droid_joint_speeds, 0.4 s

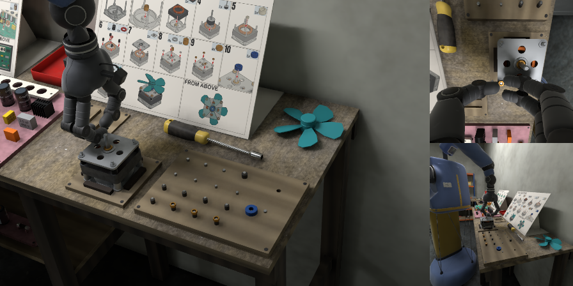R joints 118 13 -116 119 -61 15 -40, 595 61 64, 0 0 -100, -58 -81 0, 4, tips 0 -14 159, 15 13 160, -15 12 160. Torso joints 574. Camera 787 -917 766, 2 79 -62, 99 -9 -7

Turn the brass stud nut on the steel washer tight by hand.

[-0.02, 0.00, 0.03, -0.02, -0.05, 0.01, 0.21, 1.00, 0.000, 0.001, -0.003, 0.000, -0.003, -0.003, 0.000, -0.002, -0.002, -0.001]
